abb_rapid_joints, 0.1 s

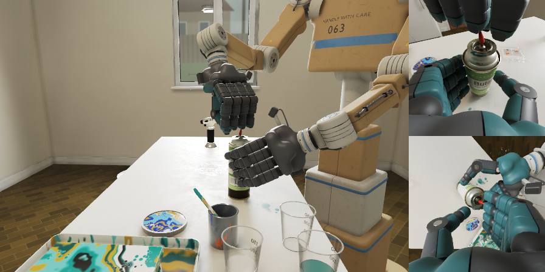R joints 47 5 60 30 -95 -64, 657 -68 222, 8 39 -92, 17 90 40, 30, tips 0 -29 180, 43 27 184, 14 27 184, -14 27 184, -43 27 184. L joints 36 2 38 73 -56 -5, 648 -27 104, 33 -82 -47, -93 -37 0, 59, tips 0 52 180, 43 -32 183, 14 -33 183, -14 -32 183, -43 -32 183. Torso joints 643. Camera 1227 492 365, -62 -75 -22, -77 64 -1
T_ROB_R: MoveAbsJ [47.3,4.9,59.7,30.4,-94.5,-64.3], vmax, fine, tool0;
T_ROB_R: g_MoveTo 29.7;
T_ROB_R: Set_thumb [0.0,-29.0,180.2];
T_ROB_R: Set_index [42.7,26.5,183.6];
T_ROB_R: Set_middle [14.2,26.5,183.6];
T_ROB_R: Set_ring [-14.2,26.5,183.6];
T_ROB_R: Set_little [-42.7,26.5,183.6];
T_ROB_L: MoveAbsJ [35.6,1.7,37.7,73.3,-56.0,-5.0], vmax, fine, tool0;
T_ROB_L: g_MoveTo 58.7;
T_ROB_L: Set_thumb [0.0,52.1,179.9];
T_ROB_L: Set_index [42.7,-32.5,183.5];
T_ROB_L: Set_middle [14.2,-32.5,183.5];
T_ROB_L: Set_ring [-14.2,-32.5,183.5];
T_ROB_L: Set_little [-42.7,-32.4,183.5];
Set_torso [643.5];

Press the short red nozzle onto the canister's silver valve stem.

T_ROB_R: MoveAbsJ [45.5,6.0,61.2,34.0,-92.8,-65.8], vmax, fine, tool0;
T_ROB_R: g_MoveTo 29.9;
T_ROB_R: Set_thumb [0.0,-29.2,180.2];
T_ROB_R: Set_index [42.7,26.3,183.8];
T_ROB_R: Set_middle [14.2,25.5,183.6];
T_ROB_R: Set_ring [-14.2,26.3,183.8];
T_ROB_R: Set_little [-42.7,26.3,183.8];
T_ROB_L: MoveAbsJ [35.6,1.8,37.7,73.4,-56.1,-5.2], vmax, fine, tool0;
T_ROB_L: g_MoveTo 43.9;
T_ROB_L: Set_thumb [0.0,35.6,178.3];
T_ROB_L: Set_index [42.7,-24.7,181.4];
T_ROB_L: Set_middle [14.2,-24.8,181.4];
T_ROB_L: Set_ring [-14.2,-24.7,181.4];
T_ROB_L: Set_little [-42.7,-24.7,181.4];
